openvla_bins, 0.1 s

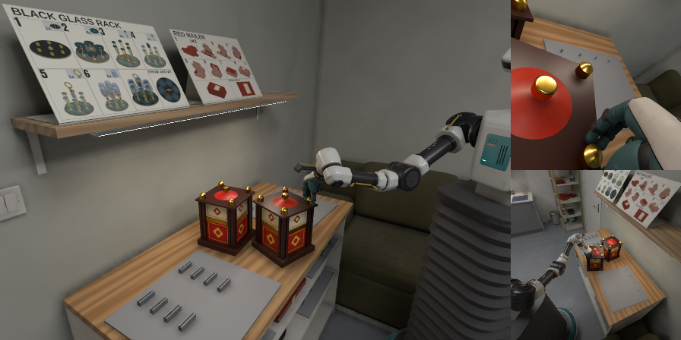R 217 118 1138, 0 94 33, -19 -32 93, 29, tips 14 25 124, 24 69 125, 6 69 126, -10 41 63, -22 40 56. Base. Camera 724, 0 -94 -33

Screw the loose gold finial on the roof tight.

128 128 128 128 92 115 78 128 128 128 128 128 128 128 128 128 128 128 128 128 128 128 128 128 128
